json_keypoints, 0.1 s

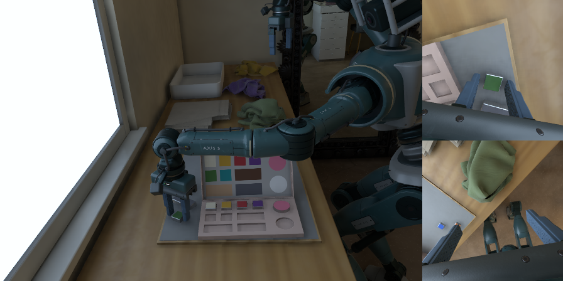R 416 16 312, 0 0 -100, 0 -100 0, 110. L 325 717 30, -1 1 -100, 99 14 -1, 43. Base. Camera -247 1193 605, 60 -66 -45, -77 -64 -8
{"right": {"points": [416.2, 16.3, 431.8, 416.1, 81.3, 311.8, 416.1, -48.7, 311.8]}, "left": {"points": [325.7, 716.0, 149.6, 355.8, 721.5, 29.3, 293.3, 712.9, 29.9]}, "base": [0.0, 0.0, 0.000]}

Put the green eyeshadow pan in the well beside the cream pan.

{"right": {"points": [416.1, 16.3, 431.8, 416.1, 81.3, 311.8, 416.0, -48.7, 311.8]}, "left": {"points": [325.5, 716.4, 150.2, 346.9, 720.8, 30.0, 301.6, 714.5, 30.4]}, "base": [-0.1, -0.1, 0.000]}
